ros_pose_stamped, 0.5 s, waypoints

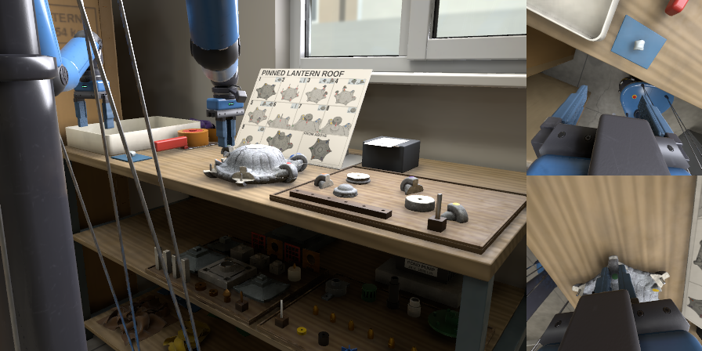R 549 39 73, 0 0 -100, 94 -34 0, 17. L 438 414 120, 0 0 -100, 0 -100 0, 94. Base. Camera -498 -594 296, 87 43 -25, 44 -90 -1
right_pose: {position: {x: 0.5490, y: 0.0391, z: 0.0729}, orientation: {x: -0.820, y: -0.573, z: 0.001, w: 0.001}}
right_gripper: {position: 0.0175}
left_pose: {position: {x: 0.4384, y: 0.4142, z: 0.1203}, orientation: {x: 1.000, y: 0.001, z: 0.000, w: 0.000}}
left_gripper: {position: 0.0940}
base: {forward: 0.0000, left: 0.0000, turn_left: 0.000}

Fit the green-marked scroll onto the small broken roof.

right_pose: {position: {x: 0.5495, y: 0.0391, z: 0.0588}, orientation: {x: -0.820, y: -0.573, z: 0.000, w: 0.001}}
right_gripper: {position: 0.0078}
left_pose: {position: {x: 0.4381, y: 0.4139, z: 0.1205}, orientation: {x: 1.000, y: 0.001, z: 0.001, w: 0.000}}
base: {forward: 0.0001, left: 0.0002, turn_left: 0.000}
